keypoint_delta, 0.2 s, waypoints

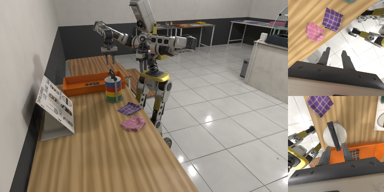R -259 444 1357, 0 100 -1, -92 0 -38, 36. L -5 433 1174, 1 100 1, 51 -1 86, 38. Base. Camera 760, 0 48 88, 100 0 0

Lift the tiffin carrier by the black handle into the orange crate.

R502518501499500502500500499 B500500500
